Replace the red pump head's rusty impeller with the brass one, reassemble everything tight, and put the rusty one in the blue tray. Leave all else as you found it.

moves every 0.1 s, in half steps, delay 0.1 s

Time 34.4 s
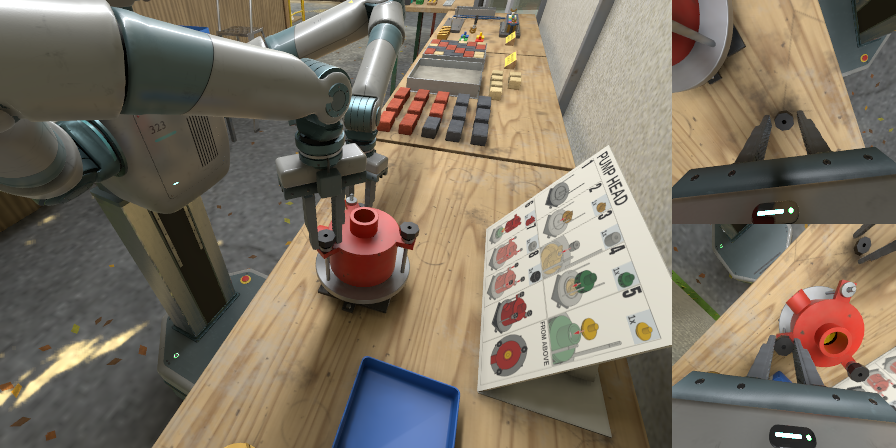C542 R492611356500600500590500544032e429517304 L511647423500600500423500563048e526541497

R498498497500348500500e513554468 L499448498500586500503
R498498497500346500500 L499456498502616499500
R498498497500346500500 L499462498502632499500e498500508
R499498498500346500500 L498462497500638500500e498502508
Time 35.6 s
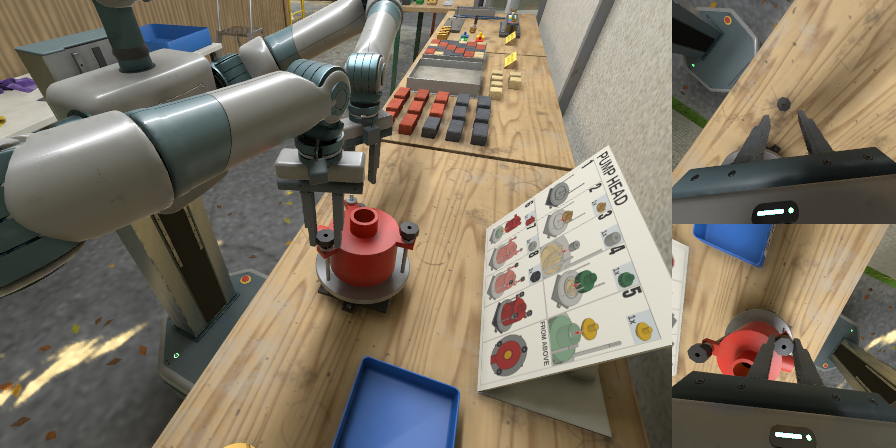C542 R492610355500600500400500502032e434541293 L512625421500600500592500539051e524540504

R496498500500352500500 L501464494500636500500e505512497
R496498500500354500500 L501464494500636500500e506512494
R496498500500354500500 L500464496502636499500e507512496
R496498500500354500500 L500464493499634498500e506512494
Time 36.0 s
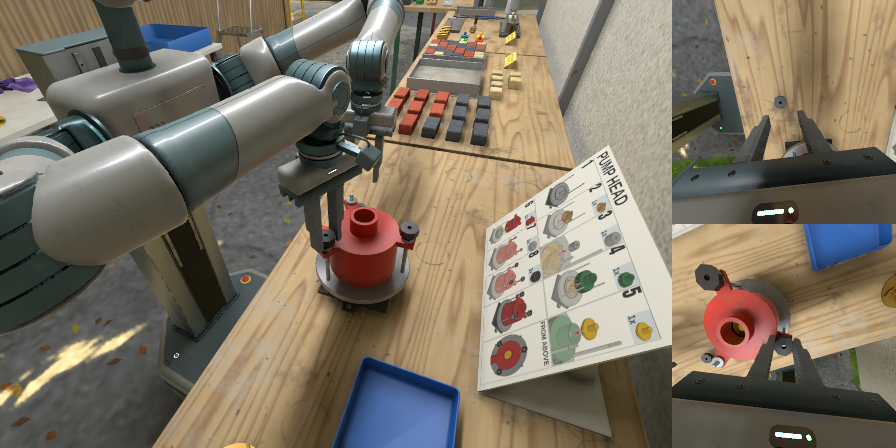C542 R492610355500600500434500425032e436547291 L512619420500600500592500461051e525541504

R496498500500356500500 L500464493499634498500e506514491
R494498499500388500500 L502464492500636500500e508514490
R494498499500436500513 L503464493500638500500e508516490
R494498499500500500500 L502464492500636500500e507514488
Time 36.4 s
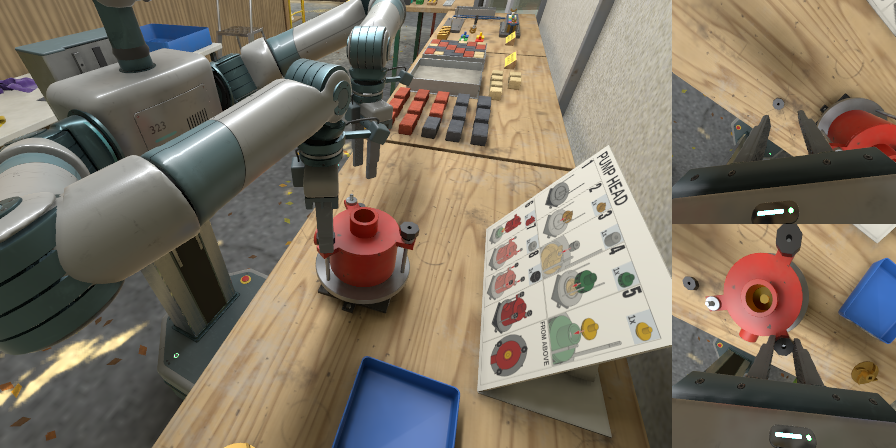C542 R492610355500600500509500400032e437552291 L513613419500600500537500407051e525543503

R496498500500558500500 L502466492500630500500e507514488
R497498502500600500500 L503468493500616500500e506510487
R498498501500626500500 L503472493500596500500
R498498501500638500500e493470504 L502474496500572500500
